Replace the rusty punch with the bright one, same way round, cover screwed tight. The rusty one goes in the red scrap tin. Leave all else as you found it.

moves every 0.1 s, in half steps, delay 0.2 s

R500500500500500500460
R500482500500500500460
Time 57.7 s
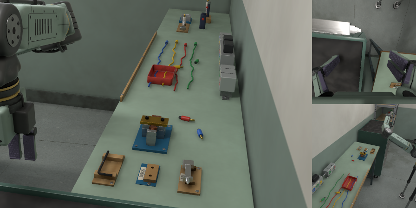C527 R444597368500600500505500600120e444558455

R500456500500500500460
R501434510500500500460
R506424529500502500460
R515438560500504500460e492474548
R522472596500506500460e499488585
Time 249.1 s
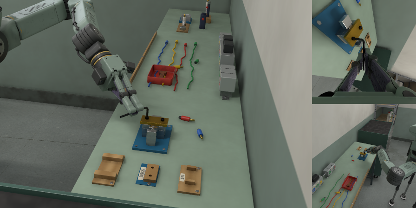C527 R487612467550551430532414461004e422570593

R496502524502532499500e492578525
R497502526502536499500e502614522
R499502525501538498500
R501502527501538498500
R501502527504540499500
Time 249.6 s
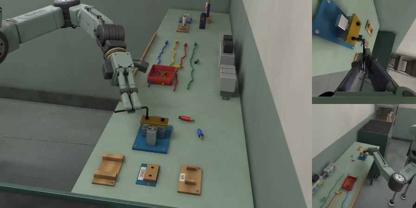C527 R486612470526550418519414453004e422590597

R504502528504538499500e525552479
R506502528501540498500e527540476
R507502527501538498500e530526473
R507500525501528498500
hold
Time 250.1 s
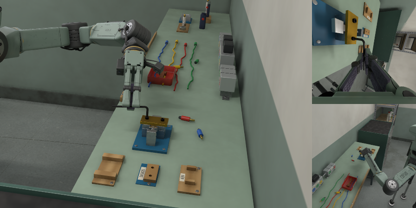C527 R486612474495550414501413450004e429605590

hold
R503502503504486499500
R498500492502474501500
R498500492501478502500e482476517
R499496498501490502500e492482508
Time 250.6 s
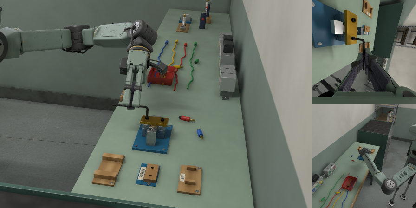C527 R486612474498551414503414449004e428604591

R500480500502498501500
R498466494505502495500
R491464475517512470500e520440488
R485468452533522447500e534408472
R479482437547532431500e542388455
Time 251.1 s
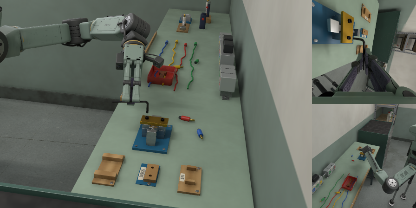C527 R485606471503555417496417445004e430596591

R474496428555542422500e545376436
R473502426558548426500e542374418
R473502426564552430500e550396395
R474502428566554438500e567452376
R474502428569558443500e576486354
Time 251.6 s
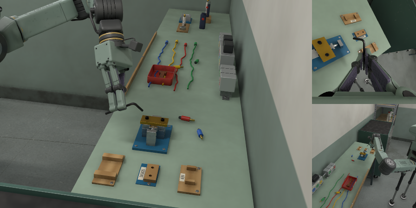C527 R478604453523582448430477432004e442565571

R476508430574560451500e565490343
R477520434577558456500e548492337
R482542451568550467500
R487564468556540478500
R494572485540528487500
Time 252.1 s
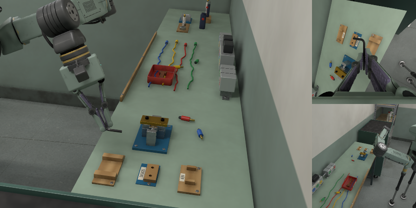C527 R472609435545588489411544487004e456561531

R499566496523516494500
R499558502512508497500
R499546502
R498534501
R500522500e501504498
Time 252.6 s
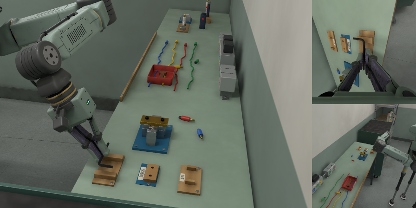C527 R471625433552586501415551511004e458564521

R500512500500500500500
hold
hold
R500502500501500502510
R500502500501500502506
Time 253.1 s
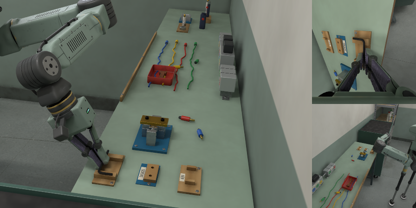C527 R471628433552586501415551511004e458565521

R500502500500500500500
hold
hold
R500500500
hold
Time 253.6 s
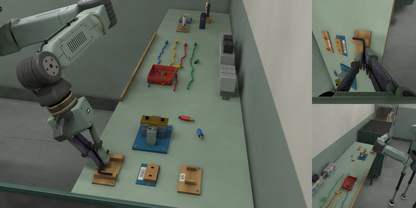C527 R471628433551586501415551511012e458565521

hold
R496494501
R490484501
R485474500
R483470498
R485476498
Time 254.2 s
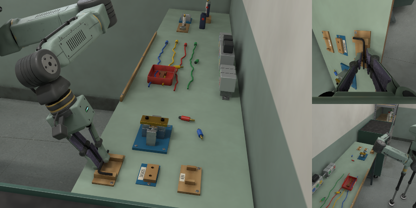C527 R470626433551586501415551511012e457563521

R494488500
hold
R500500500
hold
R488486508500500508540
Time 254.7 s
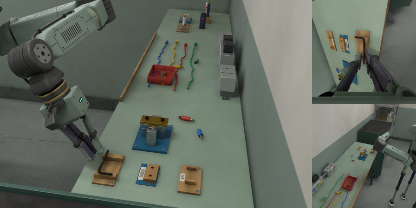C527 R467622433551586501415551511012e457562520

R467460524500500523540
R451442534499500534540
R444436538500500537540
R447440535500500537540e509530525
R453446532499500534540e514546513
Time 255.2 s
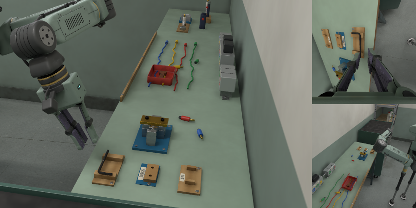C527 R458611440532595500406532511033e456561528

R459454530500500531540
R464458527501500527540
R467462524502500522540
R472468518501500520540
R480478512502500514540
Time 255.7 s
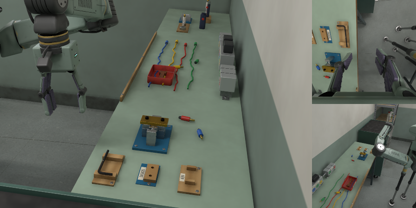C527 R448599447508600499401508511073e458567531

R491490507502500506534
R499498502501498502500
R500500500
R500500500500500500500
hold
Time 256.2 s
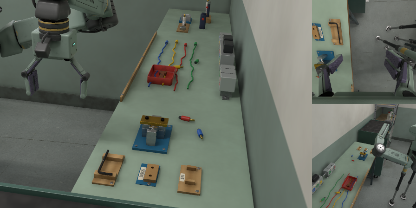C527 R445595449500600500401500511117e458567532

hold
hold
hold
hold
hold
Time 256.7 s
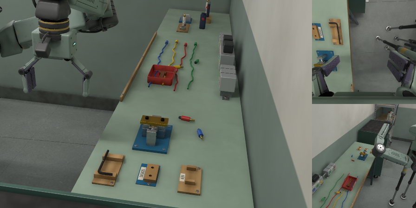C527 R445595449500600500401500511120e458567532

hold
hold
hold
hold
hold
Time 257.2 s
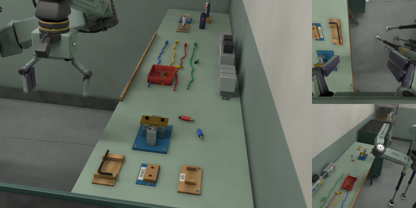C527 R445595449500600500401500511120e458567532

done
